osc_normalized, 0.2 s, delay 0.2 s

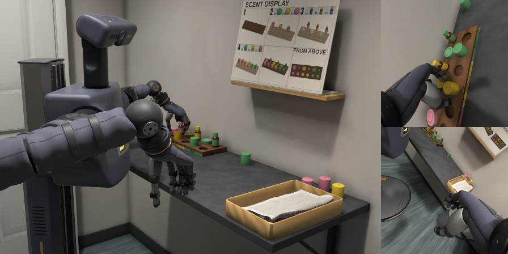R 304 -323 973, 0 0 -100, 39 92 0, 62, tips 15 9 125, 21 85 125, 4 85 126, -13 86 122, -27 88 109. L 202 686 867, 0 24 -97, -100 0 0, 49, tips 15 -15 124, 24 -79 125, 6 -79 126, -10 -40 66, -22 -39 60. Base. Camera 436 -1190 1342, -9 97 -24, 100 9 1

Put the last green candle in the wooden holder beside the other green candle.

[0.000, 0.000, 0.000, 0.000, 0.000, 0.000, -0.30, 0.000, 0.000, 0.000, 0.000, 0.000, 0.000, 0.000, 0.000, 0.000, 0.000, 0.000, 0.000, 0.000, 0.000, 0.000, -0.008, -0.007, 0.056, 0.000, 0.000, 0.000, -0.06, 0.000, 0.000, 0.000, 0.000, 0.000, 0.000, 0.000, -0.006, -0.006, 0.000, 0.000, 0.000, 0.000, 0.000, 0.000, 0.000, 0.000, 0.000]
